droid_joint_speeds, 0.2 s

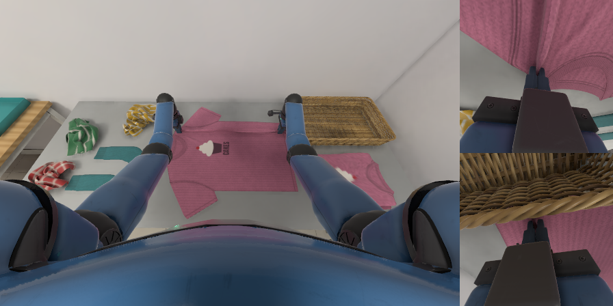R joints 8 44 47 0 -91 82, 672 -300 823, 0 0 -100, -100 0 0, 6. L joints 9 45 46 0 -91 -99, 674 306 823, 0 -1 -100, -100 0 0, 5. Torso joints 646. Base. Head 0 60. Camera 98 0 1555, 50 0 -87, 0 -100 0

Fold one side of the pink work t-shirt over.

[0.00, 0.02, 0.00, 0.00, -0.02, 0.00, 0.94, 0.00, 0.02, -0.01, 0.00, -0.02, 0.00, 1.00, 0.085, 0.000, 0.000, 0.00, 0.00, 0.00]
